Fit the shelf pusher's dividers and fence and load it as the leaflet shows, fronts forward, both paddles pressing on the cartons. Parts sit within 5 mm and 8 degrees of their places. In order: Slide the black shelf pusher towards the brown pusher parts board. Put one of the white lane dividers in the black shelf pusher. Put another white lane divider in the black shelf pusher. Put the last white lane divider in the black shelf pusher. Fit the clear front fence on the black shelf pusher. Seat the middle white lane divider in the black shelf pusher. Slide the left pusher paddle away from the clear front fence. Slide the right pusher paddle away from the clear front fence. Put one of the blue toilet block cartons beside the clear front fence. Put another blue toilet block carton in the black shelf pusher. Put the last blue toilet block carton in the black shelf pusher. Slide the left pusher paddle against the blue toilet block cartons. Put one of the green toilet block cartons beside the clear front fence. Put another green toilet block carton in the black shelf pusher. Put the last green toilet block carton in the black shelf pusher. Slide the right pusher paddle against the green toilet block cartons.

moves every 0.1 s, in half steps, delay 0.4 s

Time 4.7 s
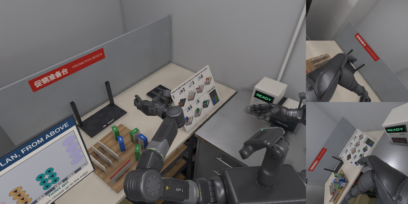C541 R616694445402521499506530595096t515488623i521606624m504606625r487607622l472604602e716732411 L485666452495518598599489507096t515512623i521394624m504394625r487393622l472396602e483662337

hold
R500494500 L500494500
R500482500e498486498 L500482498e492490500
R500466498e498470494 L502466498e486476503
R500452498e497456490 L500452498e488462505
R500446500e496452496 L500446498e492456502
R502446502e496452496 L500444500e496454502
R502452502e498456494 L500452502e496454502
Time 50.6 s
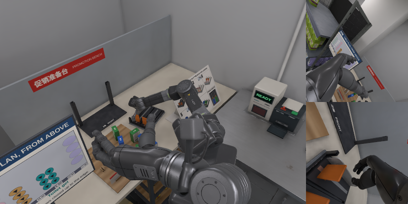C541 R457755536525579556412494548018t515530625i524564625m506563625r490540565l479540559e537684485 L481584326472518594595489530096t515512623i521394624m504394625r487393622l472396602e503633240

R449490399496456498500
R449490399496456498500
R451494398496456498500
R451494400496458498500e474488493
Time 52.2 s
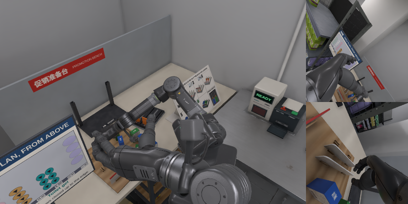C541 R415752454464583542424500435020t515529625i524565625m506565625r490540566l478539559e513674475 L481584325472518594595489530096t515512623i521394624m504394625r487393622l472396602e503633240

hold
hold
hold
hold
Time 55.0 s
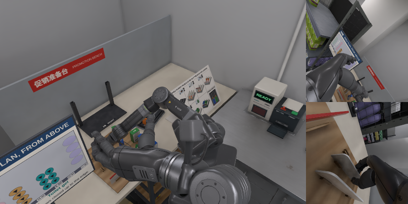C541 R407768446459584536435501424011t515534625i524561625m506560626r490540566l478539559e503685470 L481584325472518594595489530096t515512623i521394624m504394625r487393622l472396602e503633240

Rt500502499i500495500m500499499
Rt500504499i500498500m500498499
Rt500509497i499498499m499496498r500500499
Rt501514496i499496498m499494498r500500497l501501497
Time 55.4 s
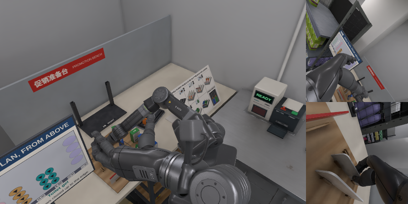C541 R408768446459584536435501424001t515539625i524556626m507555626r490540566l478539559e503685470 L481584325472518594595489530096t515512623i521394624m504394625r487393622l472396602e503633240

Rt501515495i498495498m499493497
Rm500493496r500500497
Rt501513495i499494497r500500497l501500498
Rl501500498
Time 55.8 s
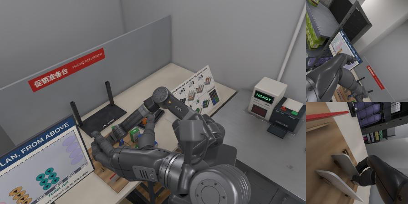C541 R408768446459584536435501424000t515540625i524555626m506555626r490540565l478539559e503685470 L481584325472518594595489530096t515512623i521394624m504394625r487393622l472396602e503633240

Rr500500497l500500498
hold
Ri498495498m499493497r500501497l500500498
hold
Rr500501498l500501498
R500490500
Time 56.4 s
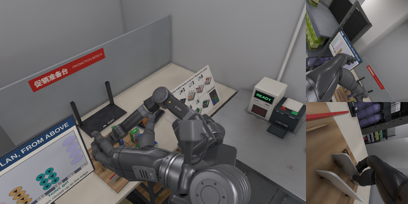C541 R408768446459584536435501424000t515540625i524555625m507554626r490540559l479540554e503685470 L481584325472518594595489530096t515512623i521394624m504394625r487393622l472396602e503633240

R500476500
R500454502t502513496r500501499l500501499e512476507
R500432502e523480515
R506418506498504500500e533476520
R519414517498510500500i499494498r499501499e541462522
R538424536500518500500e553464527
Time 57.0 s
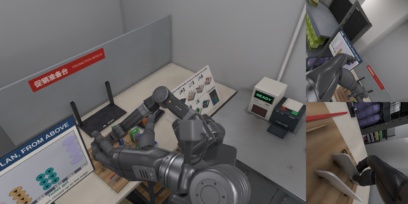C541 R408765446459584536435501424000t515540625i523555625m506554626r490541557l478541552e504682471 L481584325472518594595489530096t515512623i521394624m504394625r487393622l472396602e503633240

R557444555500530500500
R572466570500538500500
R578480576500542500500
R580486580500542498500
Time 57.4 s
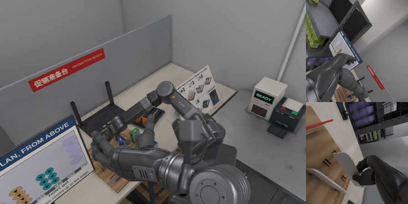C541 R410749448460584537432500427000t515540625i523555625m506554626r490542556l478542551e512676475 L481584325472518594595489530096t515512623i521394624m504394625r487393622l472396602e503633240

R580488580500542498500
R580490578500542500500e577506518
R580494578500544500500e571502512
R578496578502542498500
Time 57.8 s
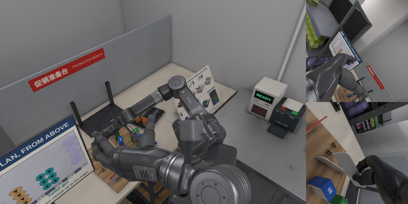C541 R425742463471584546415500447000t515540625i524555625m506554626r490542556l478542551e529677482 L481584325472518594595489530096t515512623i521394624m504394625r487393622l472396602e503633240

R578498580502542498500
R578502580500542498500
R578506578500544498500
R578508578500544498500t500512496r500501500
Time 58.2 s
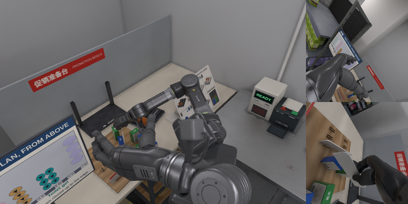C541 R442741479486584553403500475000t515540625i524555625m506554626r490542556l478542551e545678486 L481584325472518594595489530096t515512623i521394624m504394625r487393622l472396602e503633240

R578508580500542500500
R578510582500542500500
R578512580502542498500
R574514576502540498500e536506492
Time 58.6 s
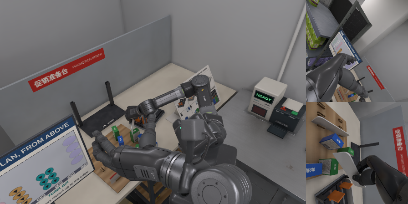C541 R460741495503584554400500505000t515540625i524555625m506554626r490542556l478542551e558681486 L482584325472518594595490530096t515512623i521394624m504394625r487393622l472396602e503633240

R568514571500538498500e530502494
R553510557500530500500
R538508540500522500500
R521502523502514500500
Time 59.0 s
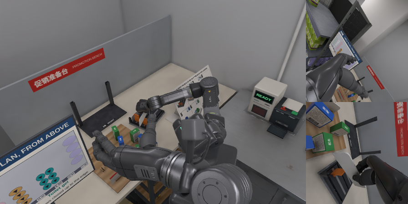C541 R477744512519584551406500534000t515540625i524555625m506554626r490543556l478542551e568684485 L482584325472518594595490530096t515512623i521394624m504394625r487393622l472396602e503633240

R509500510
hold
hold
R496498498
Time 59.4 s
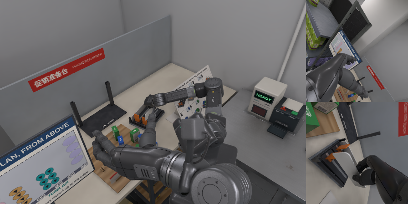C541 R488746522528584546414500552000t515540625i524555625m506554626r490543556l478542551e571685484 L482584326472518594595490530096t515512623i521394624m504394625r487393622l472396602e503633240

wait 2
R496498498
R494498496
hold
R496498498
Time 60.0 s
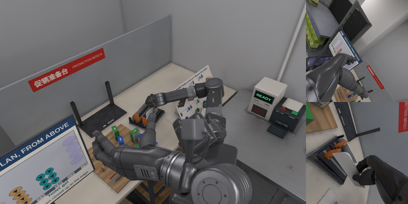C541 R489746523529584546415500553000t515540625i524555625m506554626r490543556l478542551e571685484 L482584325472518594595490530096t515512623i521394624m504394625r487393622l472396602e503633240

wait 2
R498502500498496500500
R498508502496492500500
R498524502494492500500
R498540500496492500500
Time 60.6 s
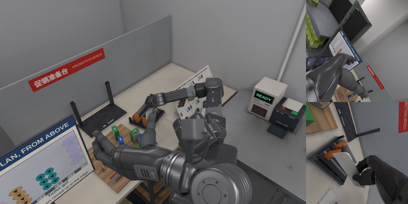C541 R488746523529584546415500553000t515540625i524555625m506554626r490543556l478542551e571685484 L482584325472518594595490530096t515512623i521394624m504394625r487393622l472396602e503633240

R498556500
R498560500498498500500
R498556498
R498544498
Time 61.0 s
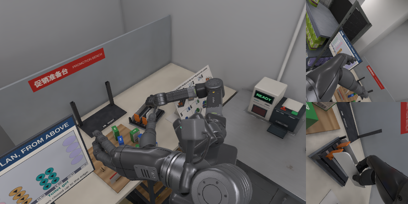C541 R488751523526585545412501548000t515540625i524555625m506554626r490543556l478542551e572685484 L482584325472518594595490530096t515512623i521394624m504394625r487393622l472396602e503633240

R498532498
R498520500
R500512504
R500508506
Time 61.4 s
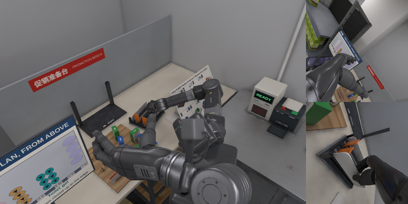C541 R488762523526586545412502548000t515540625i524555625m506554626r490543556l478542551e568687485 L481584326472518594595489530096t515512623i521394624m504394625r487393622l472396602e503633240

R500508504502500498500
R498510500506500498500
R496512498506500496500
R496512496504500496500e484494505
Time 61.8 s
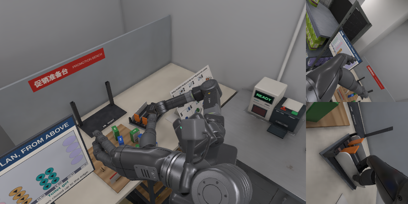C541 R489766524526586545412502548000t515540625i524555625m506554626r490543556l478542551e567688485 L482584325472518594595490530096t515512623i521394624m504394625r487393622l472396602e503633240

R498506498504500498500e488492503
Re496496500
hold
R498502500
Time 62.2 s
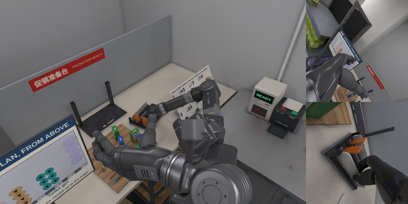C541 R488768523528584547412502547000t515540625i524555625m506554626r490543556l478542551e565688485 L481584325472518594595489530096t515512623i521394624m504394625r487393622l472396602e503633240

hold
R498500500t500506498i499497499m500497499
R498498500t501500500i500501500m500499500
Rt500499500m500501500
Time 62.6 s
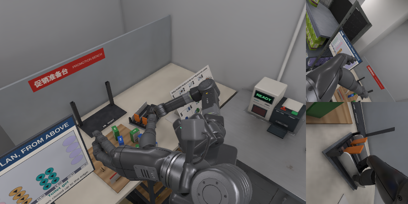C541 R488768523528583548412502548000t515540625i524555625m506554626r490543556l478542551e564687485 L482584325472518594595490530096t515512623i521394624m504394625r487393622l472396602e503633240

Rt500499500i500502500m500502500
R498488500t500498500i500502500m500503500
R498470500t500497500i500503500m500503500
R496448496t500492499i500507500m500507499r500498503l500499501
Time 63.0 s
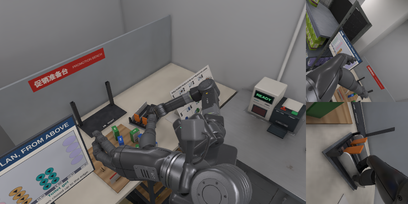C541 R488768523528583548412502548002t515538625i524557625m506555626r490543556l478542551e564687485 L482584325472518594595490530096t515512623i521394624m504394625r487393622l472396602e503633240

R492430492500496500500i500505500r500497504l501498505
R477424479500488498500t500497500i500502500m500502500r500498507l500499504
R458434460500478498500t500496500i500502500m500503500
R441454441500468500500r500500504l500500502
R428472428502462500500t500498500
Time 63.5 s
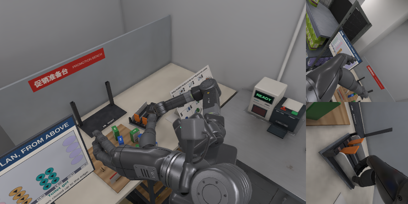C541 R488761523528583548412502547012t515534625i523562625m506561625r490542558l478541552e568686485 L482584326472518594595490530096t515512623i521394624m504394625r487393622l472396602e503633240

R422484422502458500500r500500502
R422490422502456500500l501500502
R422494422500456500500e456486504
R424496422500456500500r500500501e452486504
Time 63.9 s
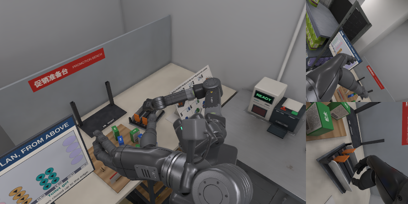C541 R479749514519583553405502531020t515529625i523564625m506564625r490540564l478540556e567684485 L482584325472518594595490530096t515512623i521394624m504394625r487393622l472396602e503633240

R422496422500456502500l500500501e450486503
R422500422500456502500e444488501
R422504426500458502500l500499501
R424508424500458500500
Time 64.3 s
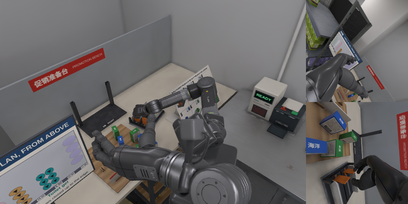C541 R463747498502582557400502501021t515529625i523565625m506565625r490540566l479540558e558682486 L482584325472518594595490530096t515512623i521394624m504394625r487393622l472396602e503633240

R422510424500456500500
R422510424500456502500
R424514426500456502500e423490484
R424516426500456502500e423484480
